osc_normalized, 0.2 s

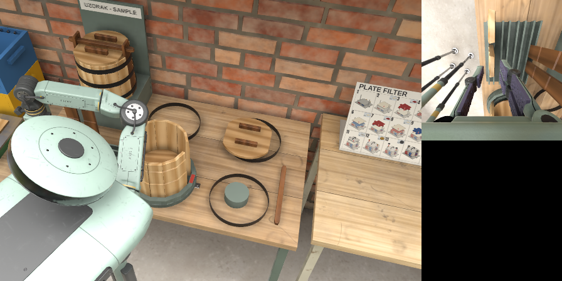R 344 475 249, 0 0 -100, 94 35 0, 33. Base. Camera -174 -586 1423, 56 36 -75, 57 -82 3

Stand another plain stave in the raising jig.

[0.002, 0.000, -0.159, 0.000, 0.000, 0.000, 0.46, 0.000, 0.000, 0.000]
